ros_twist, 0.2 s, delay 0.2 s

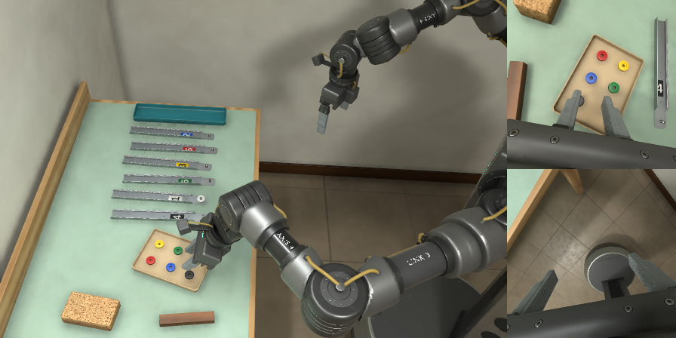R 521 82 173, 0 0 -100, 0 -100 0, 110. L 585 587 55, 44 27 -86, 53 -85 1, 33. Camera 159 1002 1050, 36 -55 -75, -80 -59 5

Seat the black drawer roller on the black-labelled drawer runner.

right_twist: {linear: {x: 0.000, y: 0.000, z: 0.000}, angular: {x: 0.00, y: 0.00, z: 0.00}}
right_gripper: {position: 0.110}
left_twist: {linear: {x: -0.003, y: 0.002, z: -0.010}, angular: {x: 0.00, y: 0.01, z: 0.02}}
left_gripper: {position: 0.033}
